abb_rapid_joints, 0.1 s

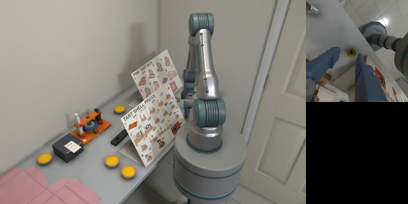R joints 69 40 126 3 22 -86, 176 -362 60, -3 14 -99, -25 96 14, 46. Torso joints 310. Base. Camera -8 939 1119, 24 -76 -60, -96 -30 0
MoveAbsJ [68.7,40.2,125.7,2.8,22.0,-86.1], vmax, fine, tool0;
g_MoveTo 45.7;
Set_torso [309.6];
Set_base [0.0,0.0,0.0];

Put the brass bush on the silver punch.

MoveAbsJ [68.6,41.1,125.6,2.9,21.2,-86.1], vmax, fine, tool0;
